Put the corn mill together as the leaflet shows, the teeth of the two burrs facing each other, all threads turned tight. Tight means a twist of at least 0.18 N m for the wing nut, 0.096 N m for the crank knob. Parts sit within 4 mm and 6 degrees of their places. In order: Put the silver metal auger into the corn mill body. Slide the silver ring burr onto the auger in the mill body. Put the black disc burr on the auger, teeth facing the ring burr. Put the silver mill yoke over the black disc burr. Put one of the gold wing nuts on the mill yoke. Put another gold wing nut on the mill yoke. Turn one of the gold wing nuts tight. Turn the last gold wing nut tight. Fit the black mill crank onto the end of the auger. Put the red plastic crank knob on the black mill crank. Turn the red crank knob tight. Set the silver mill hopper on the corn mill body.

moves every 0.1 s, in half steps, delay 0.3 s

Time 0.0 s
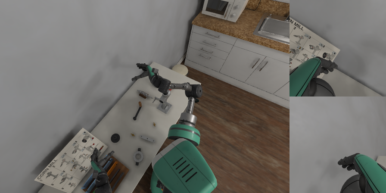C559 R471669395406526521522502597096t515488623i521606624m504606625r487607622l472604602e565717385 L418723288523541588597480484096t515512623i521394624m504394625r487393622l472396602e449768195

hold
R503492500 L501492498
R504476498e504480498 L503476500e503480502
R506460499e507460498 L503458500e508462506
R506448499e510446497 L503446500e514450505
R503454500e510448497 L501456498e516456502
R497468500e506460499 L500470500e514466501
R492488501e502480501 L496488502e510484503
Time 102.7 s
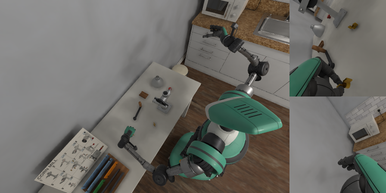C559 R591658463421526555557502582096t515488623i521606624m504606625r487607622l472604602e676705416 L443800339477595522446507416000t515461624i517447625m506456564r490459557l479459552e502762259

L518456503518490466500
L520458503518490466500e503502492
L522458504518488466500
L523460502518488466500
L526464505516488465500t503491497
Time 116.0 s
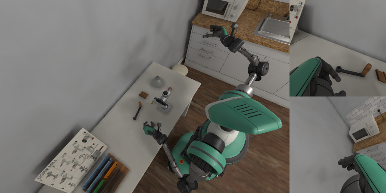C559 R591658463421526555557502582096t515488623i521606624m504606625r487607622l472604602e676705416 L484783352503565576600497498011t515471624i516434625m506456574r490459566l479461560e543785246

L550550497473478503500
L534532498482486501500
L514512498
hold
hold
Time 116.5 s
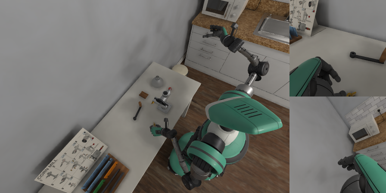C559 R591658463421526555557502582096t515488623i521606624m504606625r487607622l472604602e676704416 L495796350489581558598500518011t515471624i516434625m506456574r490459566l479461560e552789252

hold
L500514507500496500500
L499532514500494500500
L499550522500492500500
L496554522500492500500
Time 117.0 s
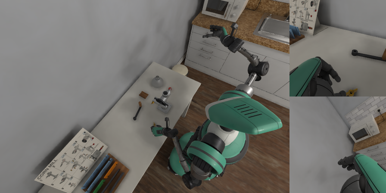C559 R591658463421526555557502582096t515488623i521606624m504606625r487607622l472604602e676705416 L495797350489582556598500519011t515471624i516434625m506456574r490459566l479461560e553790253

L496550519
L496538515e498502506
L498522509
hold
hold
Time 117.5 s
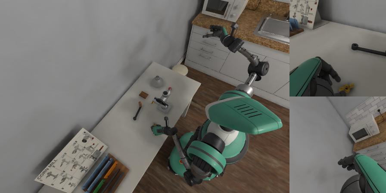C559 R591658463421526555557502582096t515488623i521606624m504606625r487607622l472604602e676705416 L495809354486582556597500525011t515471624i516434625m506456574r490459566l479461560e556791257

hold
L498506499t500496500i500505500
L498512499499498502500
Lt500496500i500505500
Lt500497500i501505500
Lt500497500i501505500
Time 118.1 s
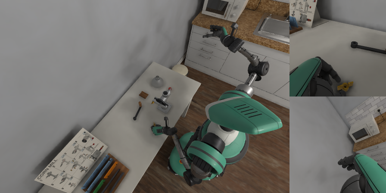C559 R591658463421526555557502582096t515488623i521606624m504606625r487607622l472604602e676705416 L494811355486582556597500525009t515470624i516436626m506456574r490459566l479461560e556791257

Lt500497500i501505500
Lt500497500i500505500
Lt500497500i500505500
Lt499496500i500505499
L500500500
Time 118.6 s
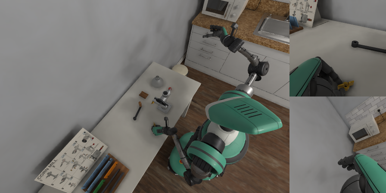C559 R591658463421526555557502582096t515488623i521606624m504606625r487607622l472604602e676705416 L494812355485582555597501526000t515465624i517443626m506456574r490459566l479461560e556791257

Lt500498499i501504498
Lt501494497i501508497m500500498r500500498l500500498
Lt501490496i502512496m500500497r500500497
Lm500500497l501500497
Lt501490497m500500497r500500497
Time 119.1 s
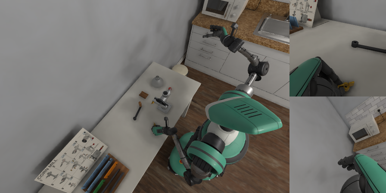C559 R591658463421526555557502582096t515488623i521606624m504606625r487607622l472604602e676705416 L494812355485582555597501526000t515463624i516447625m506456574r490459566l479461560e556791257

Lm500500497r500500497l501499498
Li502510496m500500497l500500498
Lt502490497m500500497r500500497l500500498
L500496500
L500474500m500500497r500499497l500499498
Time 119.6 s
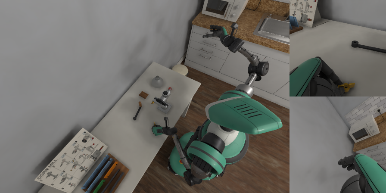C559 R591658463421526555557502582096t515488623i521606624m504606625r487607622l472604602e676705416 L494812355485582555597501526000t515463624i517449625m506456569r490459561l479460556e556791257

L500452500500502500500
L499442502498512506500i501509497m500500497l500499498
L499446504496522512500r499499498l500499498
L498456506495530516500e460488470
L497464508497534518500i502510496m500499499e456482462
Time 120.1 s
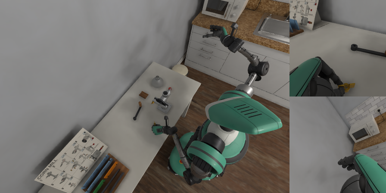C559 R591658463421526555557502582096t515488623i521606624m504606625r487607622l472604602e676705416 L494806355485582555597501525000t515463624i517449625m506456565r490459558l479459553e556791258

L498470506496536519500
L498468506497534520500
L499470504497534520500
L496470505499534519500
L496470502500534520500
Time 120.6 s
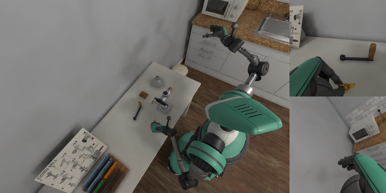C559 R591658463421526555557502582096t515488623i521606624m504606625r487607622l472604602e676705416 L494796357488582556599516497000t515462624i517448625m506455563r490458556l478459551e546788252

L496472502500534520500
L497474500499534522500
L497472500499534522500
L497474500502534521500
L497474500502534521500e453442460
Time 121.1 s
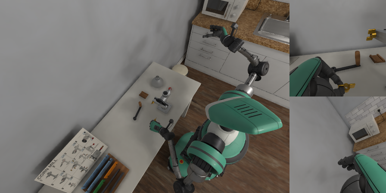C559 R591658463421526555557502582096t515488623i521606624m504606625r487607622l472604602e676705416 L493789358491581558589532469000t515462624i518448625m506455563r490458556l478459551e536781242

L497476498502532521500t503490497r500499500e454438461
L497476498503532522500
L497478498503534522500
L497478498503534522500
L497480498503532522500
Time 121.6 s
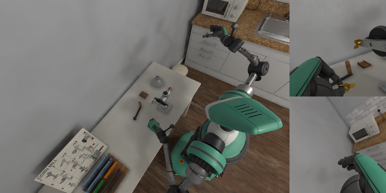C559 R591658463421526555557502582096t515488623i521606624m504606625r487607622l472604602e676705416 L493783358493579561571547448000t516462624i518448625m506455563r490458556l478459551e525768232

L498480499503532522500
L500480497506534522500
L498480496506534522500
L498482496506532522500
L500482497506532522500
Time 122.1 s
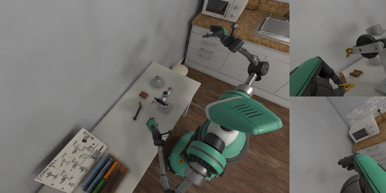C559 R591658463421526555557502582096t515488623i521606624m504606625r487607622l472604602e676705416 L492777358497575566540561432000t516462624i518448625m506455563r490457556l478459551e515752227

L500484497506532522500
L498484496508532523500
L499484494509532522500
L502486494509532522500
L502486497509532522500
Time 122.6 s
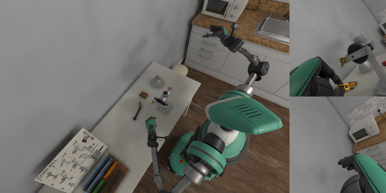C559 R591658463421526555557502582096t515488623i521606624m504606625r487607622l472604602e676705416 L492773358501572570511569429000t516462624i518448625m506455563r490457556l478459551e507737227

L503488500509534522500
L503488500509534522500
L502488497509532522500
L502488497509532522500
L504490498512532521500
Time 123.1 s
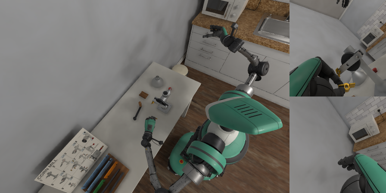C559 R591658463421526555557502582096t515488623i521606624m504606625r487607622l472604602e676705416 L492769357509566575475574438000t516462624i518448625m506455563r490457556l478459551e504735230

L504490501512532521500
L504490501512532521500
L503490502512532521500t503490497i500509497
L506492502512532521500
L508492503512530521500
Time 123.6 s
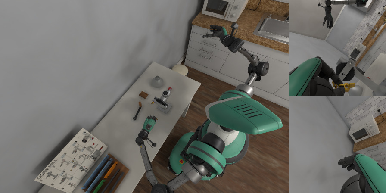C559 R591658463421526555557502582096t515488623i521606624m504606625r487607622l472604602e676705416 L493767356518561577446572456000t516462624i518448625m506455563r490457556l478459551e501738235

L509492504513530520500
L510492507513532520500
L510494507512532521500
L511494508512532521500
L513494510511532518500
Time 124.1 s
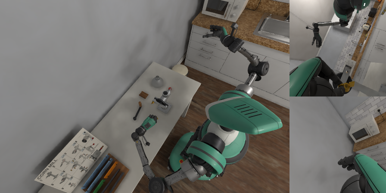C559 R591658463421526555557502582096t515488623i521606624m504606625r487607622l472604602e676705416 L496764357529556577425564482000t517462624i516448626m506455563r490457556l478459551e498742244

L514494511513532520500
L513496512513532520500
L515496514512532521500
L516496515512532521500
L518496516512532521500
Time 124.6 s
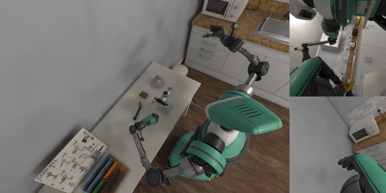C559 R591658463421526555557502582096t515488623i521606624m504606625r487607622l472604602e676705416 L499763359541554574414550511000t517462624i516448626m506455563r490457556l478459551e494745255

L520496517513532520500
L521496518513532520500
L523496519513532520500
L523496522512532521500
L523498522510530520500
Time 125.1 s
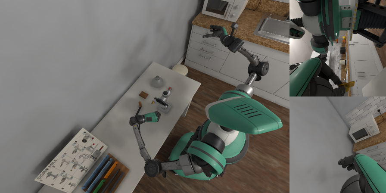C559 R591658463421526555557502582096t515488623i521606624m504606625r487607622l472604602e676705416 L504762363552553567414532540000t517462624i516448626m506455563r490457556l478459551e492745268

L516498515508518513500
hold
hold
L498500499500500500500t501490496i502510496
hold
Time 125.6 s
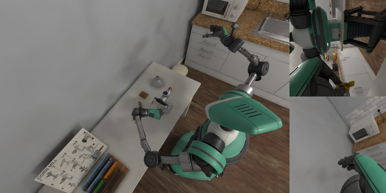C559 R591658463421526555557502582096t515488623i521606624m504606625r487607622l472604602e676705416 L509762367558555560422516561000t517462624i516448626m506455563r490457556l478459551e491743280

hold
L502498504504504505500
L503496510507510510500
L503496512509512512500
L503496512509512512500
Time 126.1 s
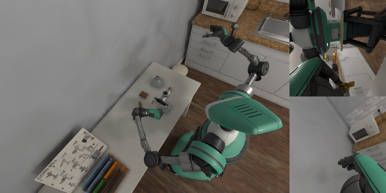C559 R591658463421526555557502582096t515488623i521606624m504606625r487607622l472604602e676705416 L509762367558555560422515561000t517462623i517448626m506455563r490457556l478459551e491743280

hold
hold
L500500500
hold
hold
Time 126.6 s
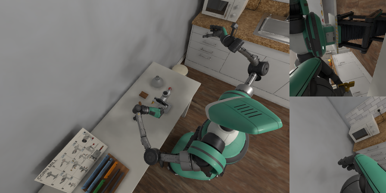C559 R591658463421526555557502582096t515488623i521606624m504606625r487607622l472604602e676705416 L510761369558556558427505568000t517462623i517448626m506455563r490457556l478459551e491742284

hold
L504500501
L506502502
L506502505
L505500506
L505498506
L505498506
L507500508
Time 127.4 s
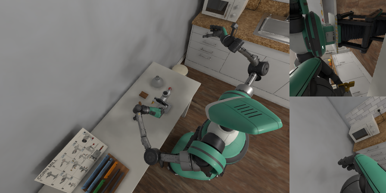C559 R591658463421526555557502582096t515488623i521606624m504606625r487607622l472604602e676705416 L511762370558556559427505568000t517462623i517448626m506455563r490457556l478459551e491742284

L506500509
L504500508
L504498508
L507500508
L505500506
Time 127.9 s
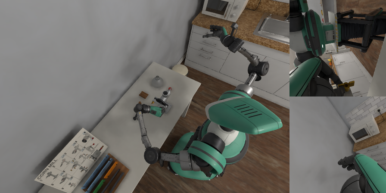C559 R591658463421526555557502582096t515488623i521606624m504606625r487607622l472604602e676705416 L512762372558556558427505568000t517462623i517448626m506455563r490457556l478459551e491742286

hold
L500500500
hold
hold
Lt500491497
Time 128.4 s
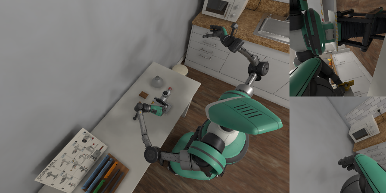C559 R591658463421526555557502582096t515488623i521606624m504606625r487607622l472604602e676705416 L513762373558556559427505568000t517462623i517448626m506455563r490457556l478459551e491742287

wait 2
L503500500509500512500
L505500496516500522500
L508500496519500529500
L508500496517500527500
L508500496520500527500
L508502496520500527500
L508502496520500527500
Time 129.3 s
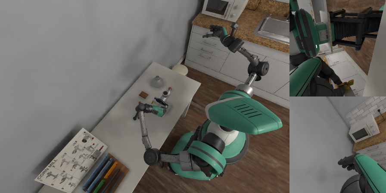C559 R591658463421526555557502582096t515488623i521606624m504606625r487607622l472604602e676705416 L514762373552558563427491568000t516462623i517448626m506455563r490457556l478459551e491741283

L508502496518500526500
L508502496518500526500
L508502496517500527500
L508504496519502529500
L505504496518502526500
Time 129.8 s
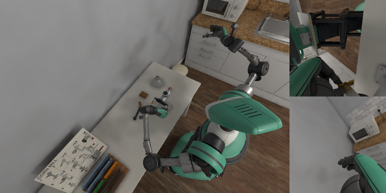C559 R591658463421526555557502582096t515488623i521606624m504606625r487607622l472604602e676705416 L515762372538556573432463564000t517462624i517448626m506455563r490457556l478459551e490740275

L504502498511500516500
L503500500
hold
hold
Lt500495499i501505499
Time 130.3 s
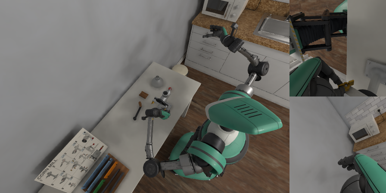C559 R591658463421526555557502582096t515488623i521606624m504606625r487607622l472604602e676705416 L516763372527552581443440557000t517462624i517448625m506455563r490457556l478459551e490739268

Lt501500500i500501500
Lt500501500i500499500
Lt500501500i500498500
Lt500502500i500497500
Lt499502500i499495500
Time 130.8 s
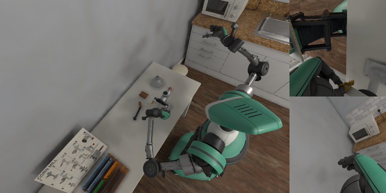C559 R591658463421526555557502582096t515488623i521606624m504606625r487607622l472604602e676705416 L516763371526552581443440557000t517463624i517447626m506455563r490457556l478459551e490739268

Lt499505500i498489499m500501504r500501502l500501501
Li498486498m500502507r500502506l501502505
Lt499502500i499491498m500502508r500501505l500501504
Lt499499500i500497500m500502504r500501503l500501503
Li500502501m500500503r500500502l500500502
Lm500500502r500500502
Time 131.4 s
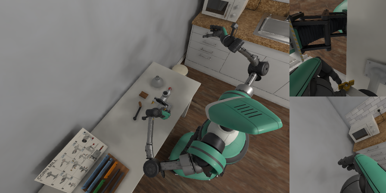C559 R591658463421526555557502582096t515488623i521606624m504606625r487607622l472604602e676705416 L516763372526552581443440557006t516469624i516438625m507457568r490459560l479460554e490739268

Lr500500502l501500502
Lm500499502r500500502
Lr500500502l500500502
L498500496r500500502l500500502
L487500480502500501500
L478500466r500501501
L481500471
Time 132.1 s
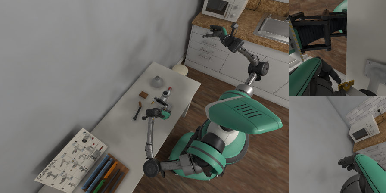C559 R591658463421526555557502582096t515488623i521606624m504606625r487607622l472604602e676705416 L516763372526552581443440557005t515468624i516439625m507457574r490459564l479461558e490739268

hold
hold
hold
hold
Lt504498500i499496501m499500501
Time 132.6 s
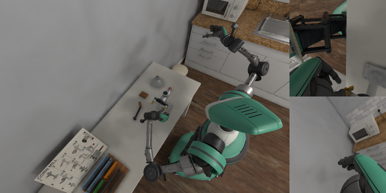C559 R591658462421526555557502582096t515488623i521606624m504606625r487607622l472604602e676705416 L513763367526551582443440556005t515468624i516439625m507457574r490460566l478461559e490738263

Lt526488497i499477501m499500514r500500505l500500501
Lt545470485i503445492m497471546r498491535l500500516
Lt546454469i507431478m497419545r494449554l493478540
Lt523446458i508446475m497398516r492405532l481436537
Lt495453462i509473482m501421487r493405498l479423513
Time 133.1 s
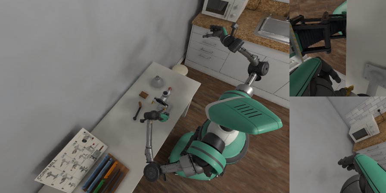C559 R591658463421526555557502582096t515488623i521606624m504606625r487607622l472604602e676705416 L513763367526551582443440556005t522465624i515433626m506457577r490460567l478461560e490738263

Lt489472477i506490491r498441477l486440489
Lt493490491i502500501m502492494l496476486
Lt499507505i494522517m500521513r501504503l501495496
Lt495522513i491556527m499569515r503549521l502516509
Lt484536513i492578520m501597482r506591502l511558510
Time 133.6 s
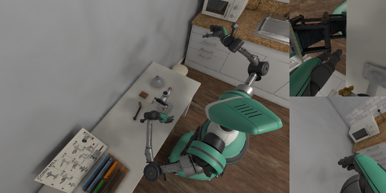C559 R591658463421526555557502582096t515488623i521606624m504606625r487607622l472604602e676705416 L513763367526552582443440556028t563403579i524362603m503356611r482366608l460395599e490738263

Lt471544503i498568506m502578455r507590464l517576481
Lt471538494i501542497m503537454r505554451l515560462
Lt479525494i501516497l510524464
Lt489511496m500501492l504503484
Li500503499m500500497r500501494l502500494
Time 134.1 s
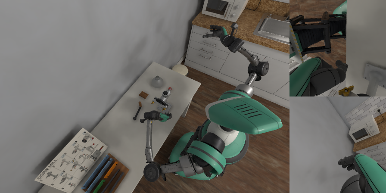C559 R591658463421526555557502582096t515488623i521606624m504606625r487607622l472604602e676705416 L513763367526551582443440556000t543430588i516435628m505449599r488445604l468438600e490738263

L493500492501502498500t498502498r500500495l500500496
L484500478502504497500l500499496
L477506463508508493500t499501499
L478512452511512488500
L487520458516516485500
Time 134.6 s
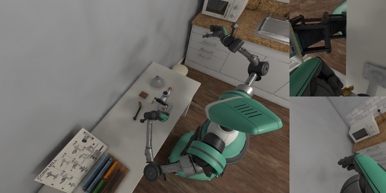C559 R591658463421526555557502582096t515488623i521606624m504606625r487607622l472604602e676705416 L512763367527551582443440556000t522455581i517452625m506456575r490460568l478462562e491738262

L501526478517518483500
L518526513517520483500
L529520544516518485500
L528512550513514490500
L515506531506508495500
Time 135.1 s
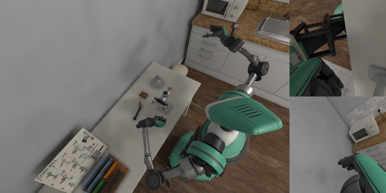C559 R591658462421526555557502582096t515488623i521606624m504606625r487607622l472604602e676705416 L509766358540539583443440556000t521456580i517452624m506456575r490460566l478461559e493740253

hold
hold
L500498497
hold
hold
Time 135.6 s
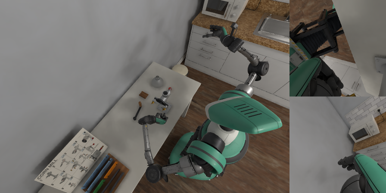C559 R591658463421526555557502582096t515488623i521606624m504606625r487607622l472604602e676705416 L514769365552528581444440557000t521456580i517452624m506456575r490460566l478461559e493746260

L502500507500498500500
L506498515
L511500526500498500500
L510502530500498500500
L506506529
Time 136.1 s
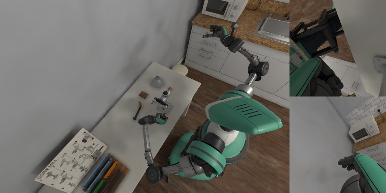C559 R591658463421526555557502582096t515488623i521606624m504606625r487607622l472604602e676705416 L514768366551528581444440556000t521456580i517452624m506456575r490460566l478461559e493746260

L495508521500498500500
L484508515
L476504515
L475496517
L475488517
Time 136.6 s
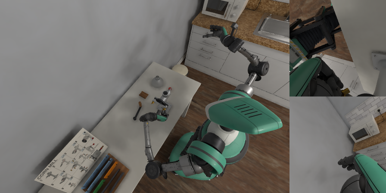C559 R591658463421526555557502582096t515488623i521606624m504606625r487607622l472604602e676705416 L516769372550528582443440556000t521456580i517452624m506456575r490460566l478461559e493747266

L480480513
L486472509
L494468505
L501468498
L510470493i500502500
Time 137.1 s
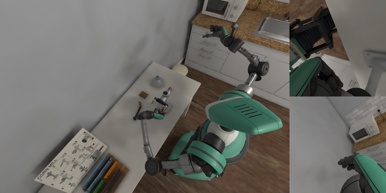C559 R591658463421526555557502582096t515488623i521606624m504606625r487607622l472604602e676705416 L510768376550528582443440556000t521456580i517450625m506456575r490460566l478461559e492747271

L518474489
L525482486i500503499
L527492483
L527502480
L526512482i500499500
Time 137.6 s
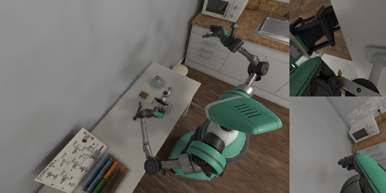C559 R591658463421526555557502582096t515488623i521606624m504606625r487607622l472604602e676705416 L510762376549528582443440555000t521456580i517451625m506456575r490460566l478461559e491744271

L520520487
L516526492
L508530496i499495502
L500532500i499494502
L488530506
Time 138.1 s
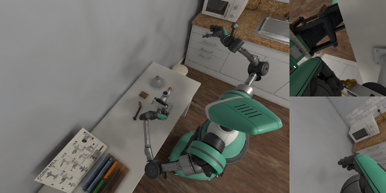C559 R591658463421526555557502582096t515488623i521606624m504606625r487607622l472604602e676705416 L517762371549528582443439555000t521456580i518456623m506456575r490460566l478461559e492745266

L482524511
L476518515
L474508518i499497501
L474496518
L477486518
